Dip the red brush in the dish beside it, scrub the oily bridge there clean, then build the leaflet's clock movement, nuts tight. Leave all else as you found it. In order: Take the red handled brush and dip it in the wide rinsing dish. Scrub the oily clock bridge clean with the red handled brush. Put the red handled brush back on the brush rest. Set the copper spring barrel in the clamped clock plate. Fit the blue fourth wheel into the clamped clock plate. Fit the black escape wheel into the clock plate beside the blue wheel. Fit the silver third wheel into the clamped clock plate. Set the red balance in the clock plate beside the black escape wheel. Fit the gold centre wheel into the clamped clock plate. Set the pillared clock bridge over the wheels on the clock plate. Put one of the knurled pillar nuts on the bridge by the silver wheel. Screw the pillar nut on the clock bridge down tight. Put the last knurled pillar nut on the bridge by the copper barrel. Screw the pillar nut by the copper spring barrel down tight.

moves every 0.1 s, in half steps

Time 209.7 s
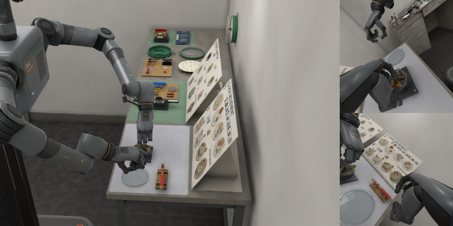C533 R474743532530595508592469524011t517527607i526566609m506543575r487540566e393649469 L474760594499600501485499599007t517471607i525437609m506457575r487460566e426682686

L496500501499420499500
L496500501500418497500
L496500501500416497500
L496500501500412497500
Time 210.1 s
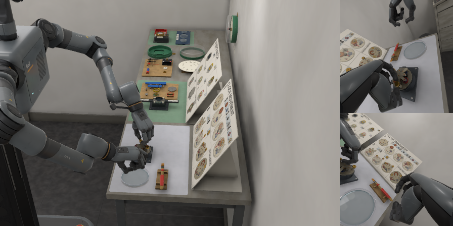C533 R474743532530595508592469524011t517527607i526566609m506543575r487540566e393649469 L474760595498600500430499572007t517471607i525437609m506457575r487460566e415694690

L496500501500412497500
L497500500502412496500
L497498500502412496500
L496498501503412497500
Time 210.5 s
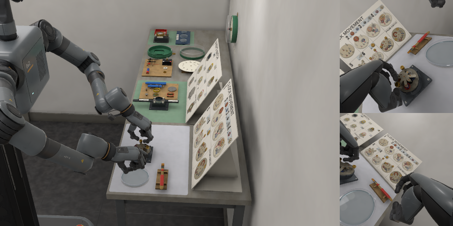C533 R474743532530595508592469524011t517527607i526566609m506543575r487540566e393649469 L473760595499600499401500513007t517471607i525437609m506457575r487460566e407710681

L494498500501412499500
L495500497501412499500e496544412
L495500497503412500500
L496498498504438499500
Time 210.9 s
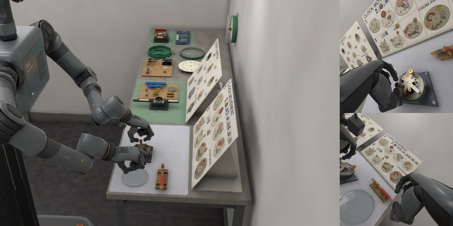C533 R474743532530595508592469524011t517527607i526566609m506543575r487540566e393650469 L472760595499600499413499451007t517471607i525437609m506457575r487460566e405720664

L496498498504474499500
L497498500501494499500
hold
Li500501500
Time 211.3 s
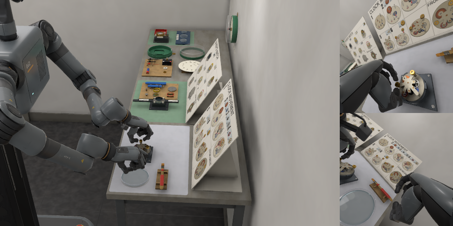C533 R474743532530595508592469524011t517527607i526566609m506543575r487540566e393650469 L472760595500600500416500446007t517471607i525437609m506457575r487460566e405721660

L500500500500502500500t501496500i500505500
L501500499500504500500
L500500500500506500500t500496500i499505500
L500498500500508500500i500505500
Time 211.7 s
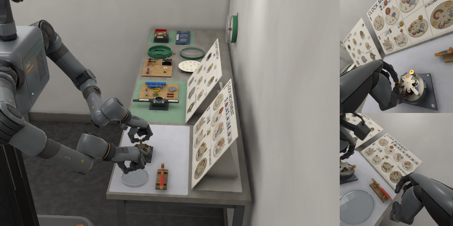C533 R474743532530595508592469524011t517527607i526566609m506543575r487540566e393650469 L472760595500600500414500449001t517467607i525442609m506457575r487460566e405721660

L500500500500514500500t500501500i500502499
L500500500500524500500t501497498i500504497m500500498r500500498
L501500501501546501500t502493497i500507495m500500497r500500497e504480550
L503500500501570501500t501493497m500500497
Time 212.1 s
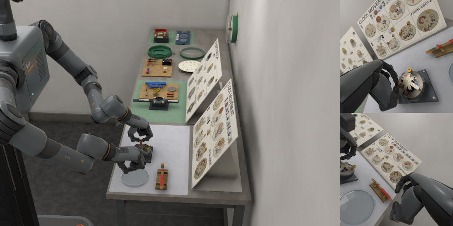C533 R474743532530595508592469524011t517527607i526566609m506543575r487540566e393649469 L473760595500600501404500474000t517466607i525443608m506456572r487460564e406719666

L503500500500584500500t501492497i499509496m500500497r500500497e507458583
L503500500499588501500m500500497r500500497
L503502500499588501500m500500497
L501502499499588501500m500500497r500500497e521438562
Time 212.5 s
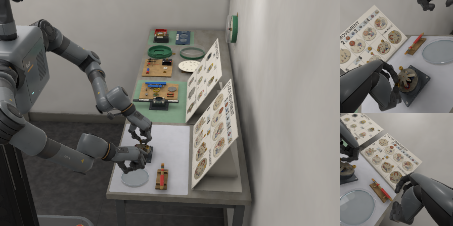C533 R474743532530595508592469524011t517527607i526566609m506543575r487540566e393649469 L474760594500600500408500538000t517466607i525443609m506456569r487460561e408709682

L500502500500588500500m500500497
L500502500500588500500
L500504500500588503500m500500497r500499498
L500504500500586503500
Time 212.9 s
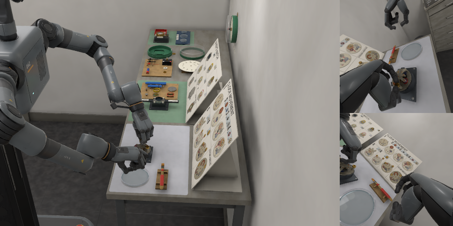C533 R474743532530595508592469524011t517527607i526566609m506543575r487540566e393650469 L474760594500600500451500587000t516466607i525443609m506456565r487459558e416693690

L501504501501582501500
L501502501500580500500m500499498r500499499
L501502501501582501500
L500502500500586503500
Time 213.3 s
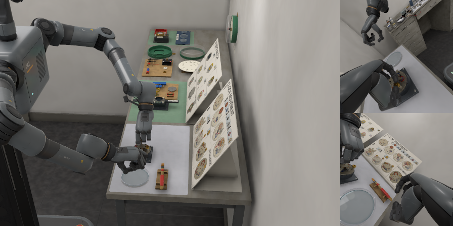C533 R473743532530595508592469524011t517527607i526566609m506543575r487540566e393650469 L474760593501600501510499599000t517466607i525443609m506455563r487458557e427682684

L499500499499588501500
L499500499499590501500
L497500500501590501500
L497500500501590501500e532498413
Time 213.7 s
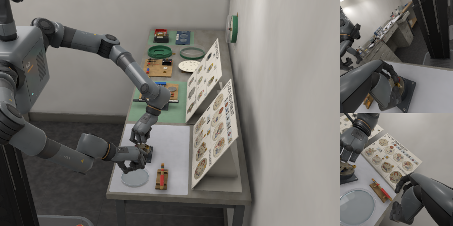C533 R474743532530595508592469524011t517527607i526566609m506543575r487540566e393650469 L473760592500600499569500572000t516466607i525443609m506455563r487458557e434684670

L499500501501590501500
L499498501501588501500
L499498501501588499500
L499498501501588499500e511488426
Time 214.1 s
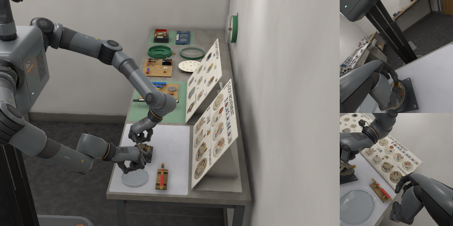C533 R474743532530595508592469524011t517527607i526566609m506543575r487540566e393649469 L472760592500600499599500514000t517466607i525443609m506455563r487458557e438683652

L497498503503588500500
L498498504503590500500
L498500504503590500500e501488459
L498500504500588500500
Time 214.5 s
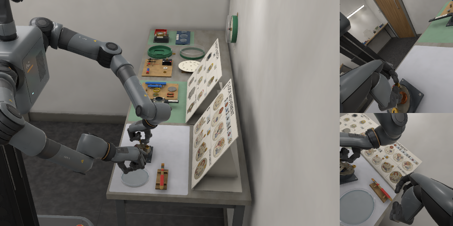C533 R473743532530595508592469524011t517527607i526566609m506543575r487540566e393649469 L471760592500600500586500449000t516466607i525443609m506455563r487458557e440681640

L498498504500570500500
L500498503500536500500
hold
hold
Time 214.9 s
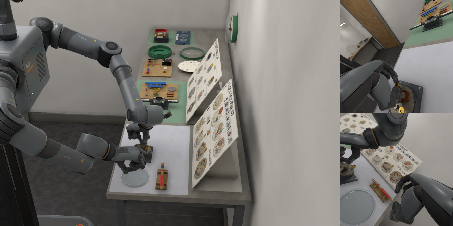C533 R474743532530595508592469524011t517527607i526566609m506543575r487540566e393649469 L471760593500600499571500429000t516466607i525443609m506455563r487458557e440679639

L501500501501494499500t503494497i500507495r500499499
L501500501500490500500t501498499i500503498r500499500
L501500501500480500500t500501500i500499500r500501500
L503500500500466500500t500501500r500501501
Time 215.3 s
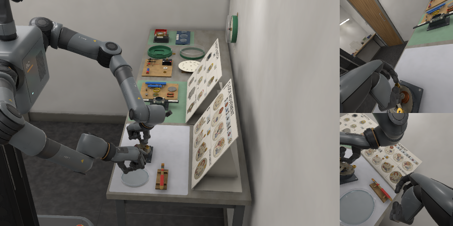C533 R473743532530595508592469524011t517527607i526566609m506543575r487540566e393649469 L471760593500600500578500437001t516467607i525443609m506455563r487458557e440680639

L503500497500444500500t500502500i500498500e500504506
L503500497500424500500t500503500i500497500
L503500497500414500500t500504500i500496500
L501500499499412501500t500502500i500496500e497508548
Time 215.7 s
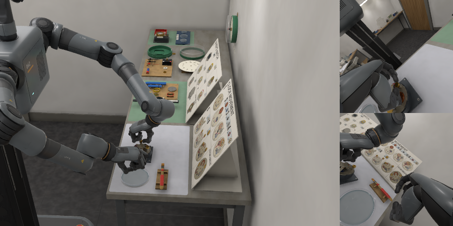C533 R474743532530595508592469524011t517527607i526566609m506543575r487540566e393650469 L472760592500600501599500490006t516470607i525439609m506455563r487458557e439682643

L503500500497412500500m500500501r500500501
L503500500499412499500t501500500m500501506r500501504
L503500500500412500500m500500507r500501505e484506581
L504500502497412500500m500500506r500501506
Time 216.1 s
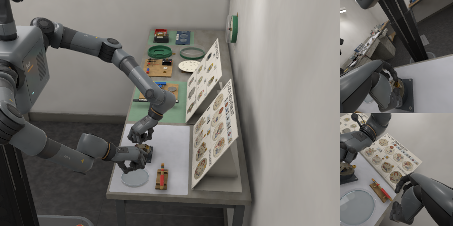C533 R474743532530595508592469524011t517527607i526566609m506543575r487540566e393649469 L473760592500600501584500554007t517470607i525437609m506456569r487459562e438683658

L503500503497412500500m500500506r500501505
L500500503499412499500r500500504e473496586
L500500503500412500500m500500503
L501502504500412500500m500500502
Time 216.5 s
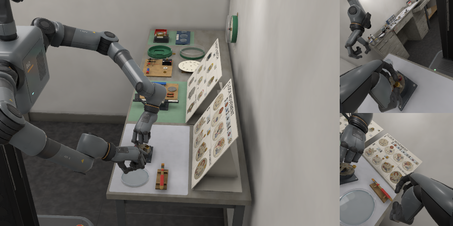C533 R474743532530595508592469524011t517527607i526566609m506543575r487540566e393650469 L474760593500600501533499594007t517470607i525437609m506456574r487460566e432683676

L500504506499414499500
L498502504499416499500e463498557
L497500503499418499500e455526546
L496500501499420499500
